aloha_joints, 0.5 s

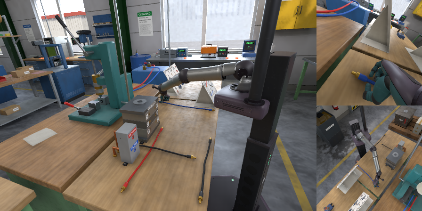R joints -14 100 -50 30 16 38 95, 800 -68 6, 26 8 -96, 29 -96 0, 11, tips 17 28 107, 17 65 108, 6 44 74, -10 40 66, -22 39 59. Torso joints 861. Base. Camera -277 968 664, 67 -61 -42, -69 -72 -6
[-0.244, 1.743, -0.876, 0.530, 0.288, 0.666, 1.653, 0.11, 0.017, 0.028, 0.107, 0.017, 0.065, 0.108, 0.006, 0.044, 0.074, -0.010, 0.040, 0.066, -0.022, 0.039, 0.059, 0.861, 0.000, 0.000, 0.000]

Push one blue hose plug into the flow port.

[-0.232, 1.770, -0.882, 0.496, 0.284, 0.671, 1.672, 0.02, 0.018, 0.034, 0.107, 0.019, 0.055, 0.108, 0.006, 0.044, 0.074, -0.010, 0.040, 0.066, -0.021, 0.039, 0.059, 0.861, 0.000, 0.000, 0.000]
